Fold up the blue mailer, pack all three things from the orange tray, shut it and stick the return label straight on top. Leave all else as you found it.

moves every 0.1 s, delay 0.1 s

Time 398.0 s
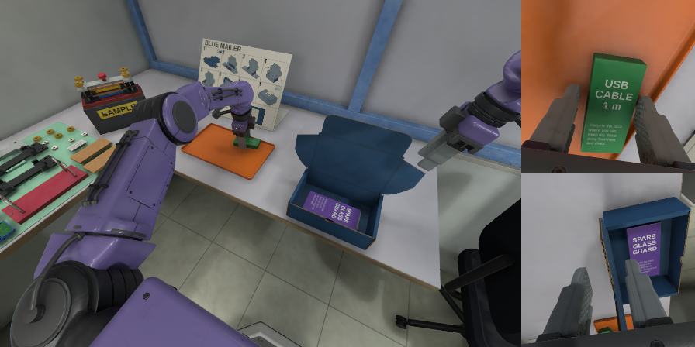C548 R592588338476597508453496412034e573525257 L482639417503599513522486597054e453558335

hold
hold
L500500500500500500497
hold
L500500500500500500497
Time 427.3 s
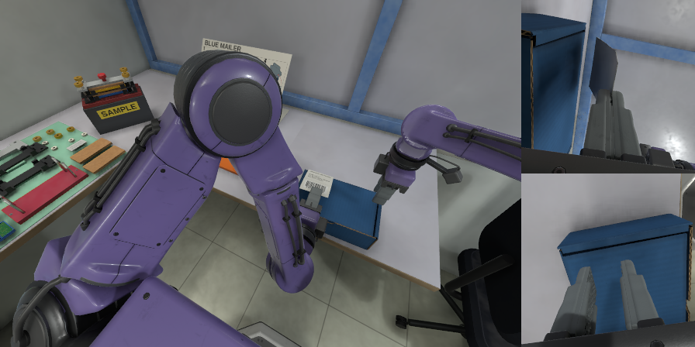C548 R574614332500600500456500410026e598542254 L537612334543509590504400508000e489529300

L543501475e513517503
L532501481
hold
hold
hold
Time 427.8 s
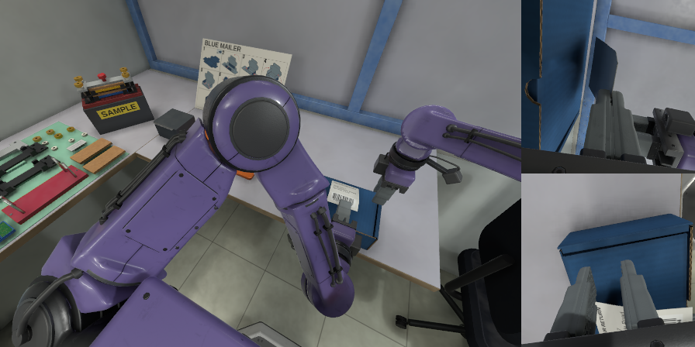C548 R574615332500600500456500410026e598542254 L551612326543510590505401509000e493534300

hold
hold
L501504500496500502500
R498500501500500500473 L501507500492500503500
R490502509 L501511500488500505500
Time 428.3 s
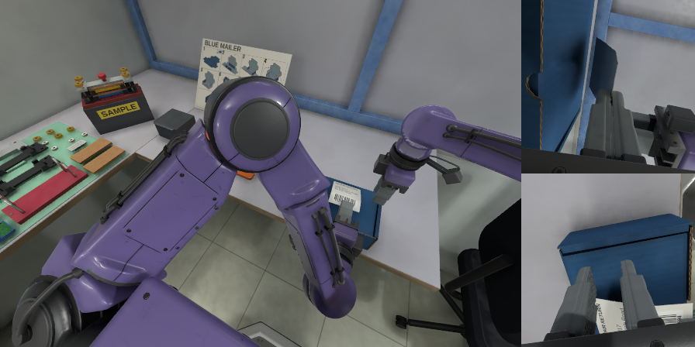C548 R574615332500600500456500410016e598542254 L551613326543514589506401512000e492534302

R480505518e485509518 L501512500487501506500
R472509524 L501513500487501506500
R468512526 L501513500487501506500
R467517524501499500500 L502515499487500506500e487505517
R469520521 L501516499487500506500e491503511
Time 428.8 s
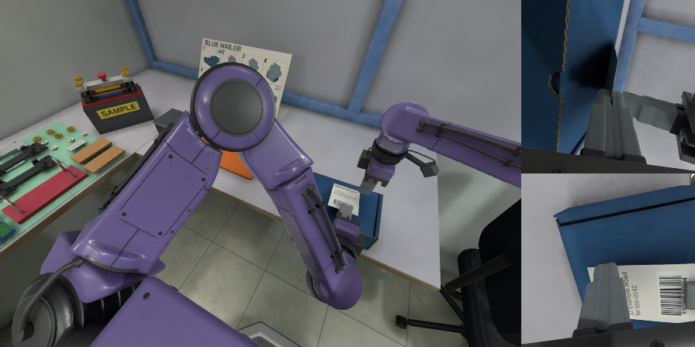C548 R563619341500600499457499410000e590545262 L552619325541534584515406531000e486535310

R478521514 L501514499e495501506
R488519508 Le498500502
R496516503
R499513500 L501501500499500500500
L500500500
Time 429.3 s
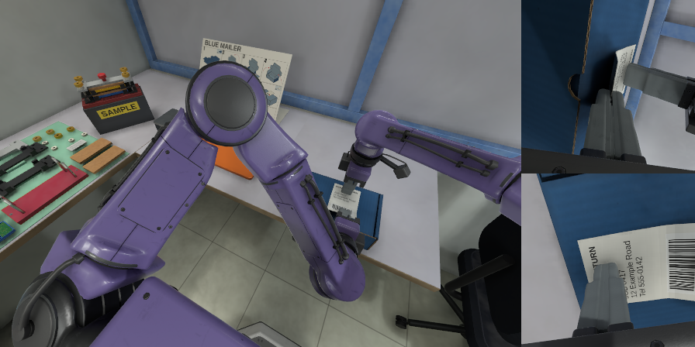C548 R559625344500600500457500410000e586550267 L552622326540541582518409536000e485536312

R500505499
R499499498
R498493496
R493492484 L500499500
R488494473e512485486
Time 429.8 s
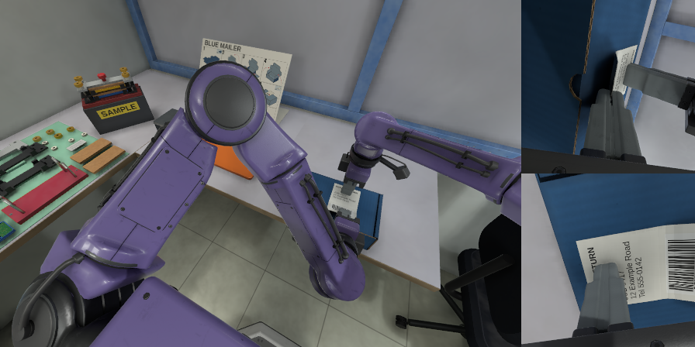C548 R558624343500600500457500410000e586548266 L552622325540541582518409537000e485536311

R488504473
R492512481
R496513492
L500500500500500500512
L500497501
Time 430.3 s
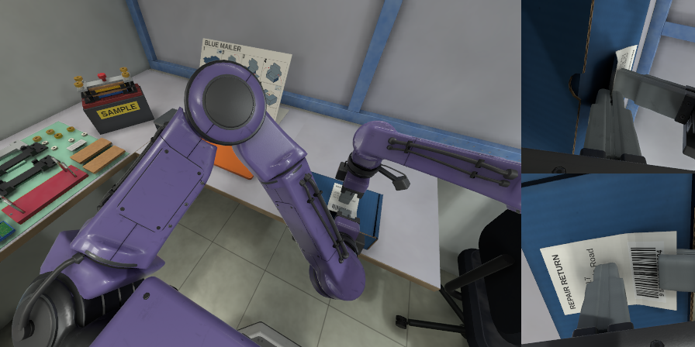C548 R556625336501600501457501410000e589545263 L552622326540541582517409537012e485536312

L501495502
R499506499
hold
L500499501
hold
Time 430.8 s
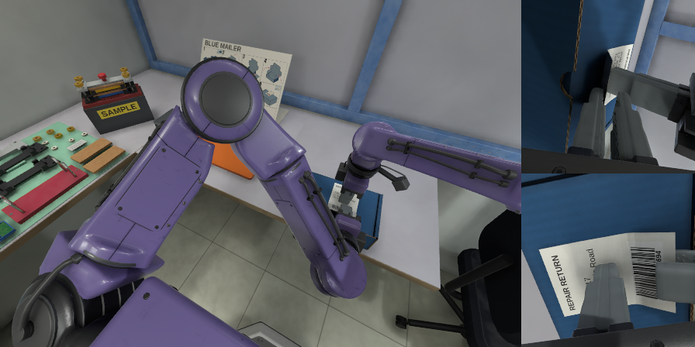C548 R556625336501600501457501410000e589545263 L552620326540541582517409537012e484535312

hold
L495495490
L490490480
L482487471
R499504499 L476488469
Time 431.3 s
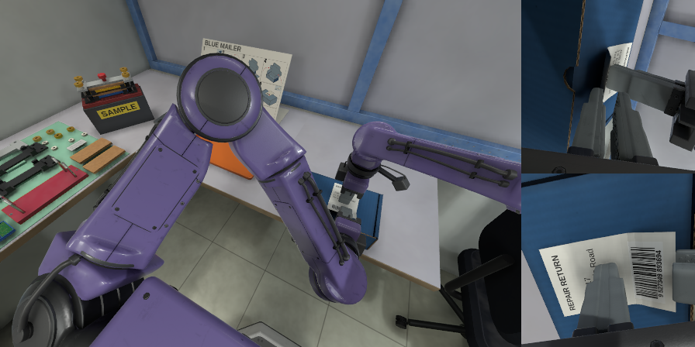C548 R556625336501600501457501410000e589545263 L549617320541541582518409537012e484532310

R499497498 L473491470
R497489495 L474492472500500500538e498488490
R491488481 L476493476e498490492
R486490470 L480493478e499493494
R486501469 L486495486
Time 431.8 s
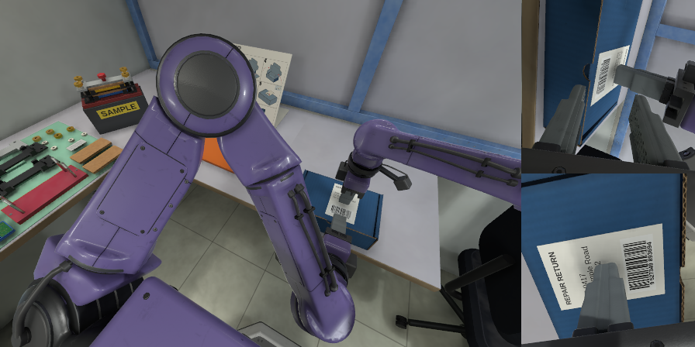C548 R553622330500600501457501410000e590542260 L539614310541541582517409537050e483527306

R490509479 L493498492
R496514491
R499514498
R500510500
R500504500
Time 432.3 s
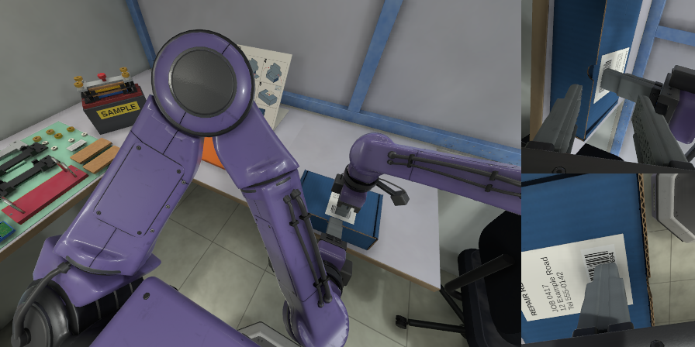C548 R551625327500600501457501410000e591541259 L538614309540541582517409537050e483527305

R500495500 L500500500
R501484499e503496495
R508469497
R515456494
R524453491
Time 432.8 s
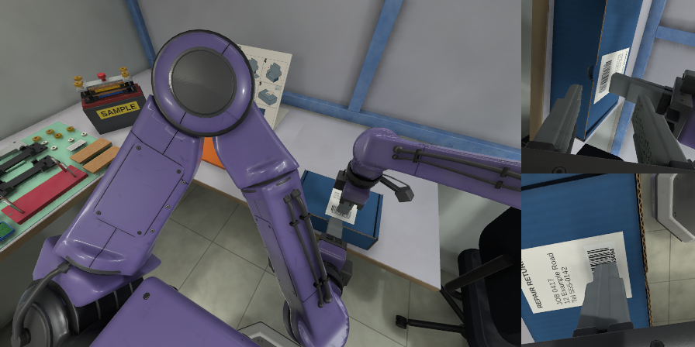C548 R553618326500600500457500410000e592538256 L538614309540541582517409537050e483527305

R529457489
R533465488
R535472487500500500540e519493474
R535477487500500500540
R533480487500500500540
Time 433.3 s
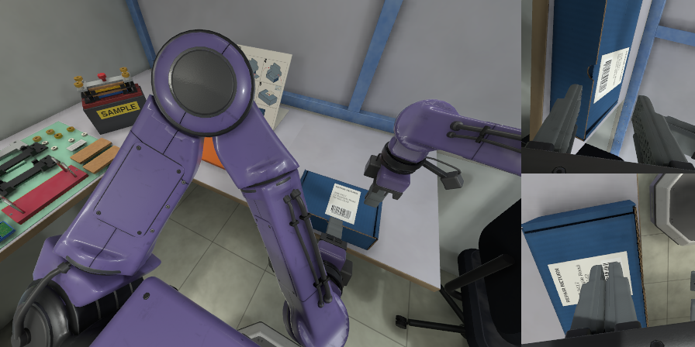C548 R566603321500600501457501410045e599533246 L538614309540541582517409537050e483527305

R531483488499500500514
R527486489
R518490493
hold
R504498499
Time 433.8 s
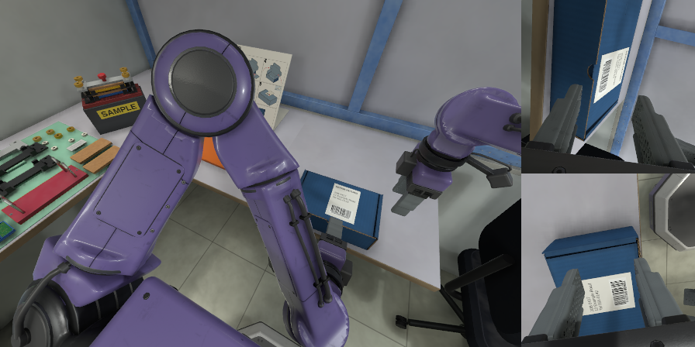C548 R574599318500600500457500410050e603532239 L538614309540541582518409537050e482527305

hold
hold
hold
hold
hold
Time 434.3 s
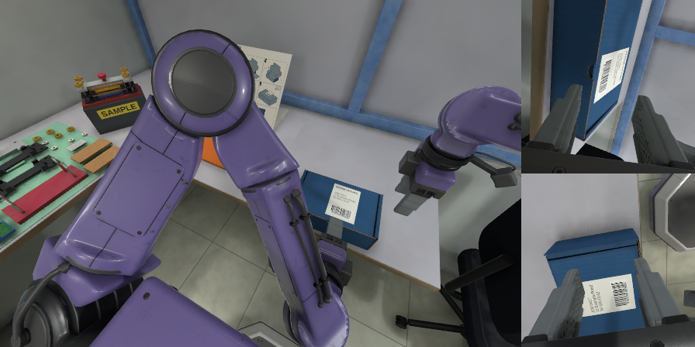C548 R575599318500600500457500410050e603532239 L538614309540541582517409537050e482527305

hold
hold
hold
